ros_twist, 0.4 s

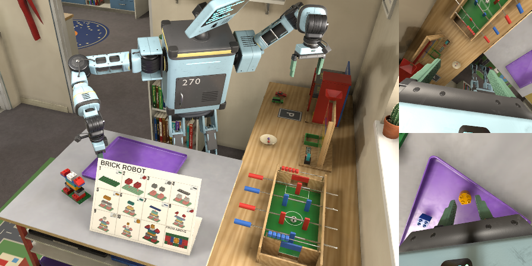R 289 -545 47, -1 0 -100, -98 -19 1, 44. L 474 353 512, 0 0 -100, 0 -100 0, 110. Base. Camera 1686 -427 1175, -78 21 -59, 24 97 3

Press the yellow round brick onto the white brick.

right_twist: {linear: {x: 0.004, y: 0.003, z: -0.020}, angular: {x: 0.00, y: 0.00, z: 0.00}}
right_gripper: {position: 0.044}
left_twist: {linear: {x: 0.000, y: 0.000, z: 0.000}, angular: {x: 0.00, y: 0.00, z: 0.00}}
left_gripper: {position: 0.110}
cmd_vel: {linear: {x: 0.000, y: 0.000}, angular: {z: 0.000}}
